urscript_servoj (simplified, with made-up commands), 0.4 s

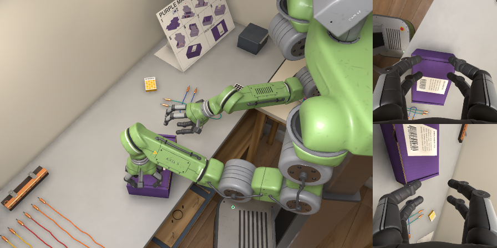R joints -22 -64 56 107 -5 -62 45, 432 -136 952, 77 -1 -64, 64 -1 77, 50, tips 18 -33 147, 18 33 147, -18 33 147, -18 -33 147. L joints -14 -10 68 50 54 -139 -107, 503 93 936, 0 -1 -100, 99 10 0, 50, tips 19 33 147, 18 -33 147, -18 -33 147, -18 34 146. Torso joints 761. Base. Camera 308 638 2043, 6 -58 -81, -100 -9 0
right: servoj([-0.3831, -1.1151, 0.9826, 1.8594, -0.0861, -1.0821, 0.7877])
right: rq_move(155)
right: set_thumb([0.018, -0.033, 0.147])
right: set_index([0.018, 0.033, 0.147])
right: set_middle([-0.018, 0.033, 0.147])
right: set_ring([-0.018, -0.033, 0.147])
left: servoj([-0.2404, -0.1724, 1.1910, 0.8774, 0.9363, -2.4290, -1.8665])
left: rq_move(154)
left: set_thumb([0.019, 0.033, 0.147])
left: set_index([0.018, -0.033, 0.147])
left: set_middle([-0.018, -0.033, 0.147])
left: set_ring([-0.018, 0.034, 0.146])
set_torso([0.761])
set_base([0.000, 0.000, 0.0000])

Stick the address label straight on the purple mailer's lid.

right: servoj([-0.3824, -1.1153, 0.9819, 1.8595, -0.0866, -1.0812, 0.7876])
right: rq_move(154)
right: set_middle([-0.018, 0.033, 0.146])
left: servoj([-0.0906, -0.1430, 1.2123, 0.8473, 0.9700, -2.4770, -1.9272])
left: set_thumb([0.019, 0.034, 0.146])
left: set_middle([-0.018, -0.034, 0.147])
left: set_ring([-0.018, 0.033, 0.146])
